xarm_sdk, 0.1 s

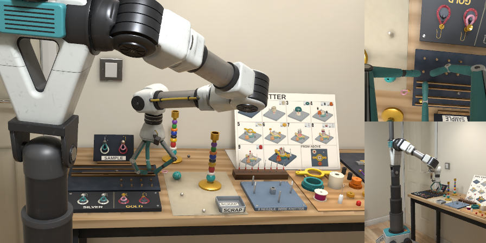R 452 -176 21, -1 1 -100, 16 99 1, 25, tips 0 -19 167, 17 9 168, -17 9 168. Base. Camera -911 -409 720, 94 9 -33, 12 -99 7
arm.set_servo_cartesian([451.9, -175.8, 20.6, 179.5, -0.8, 170.8])
arm.set_gripper_position(122)
arm.move_thumb(0.0, -18.7, 167.5)
arm.move_index(16.6, 9.5, 167.5)
arm.move_middle(-16.5, 9.3, 167.5)
base.move(0.0, 0.0, 0.0)

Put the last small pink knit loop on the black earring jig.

arm.set_servo_cartesian([484.4, -188.9, 20.3, 180.5, -1.4, 142.7])
arm.set_gripper_position(120)
arm.move_thumb(0.0, -18.7, 167.4)
arm.move_index(16.7, 9.4, 167.4)
arm.move_middle(-15.9, 9.5, 167.3)
base.move(0.1, 0.1, 0.0)
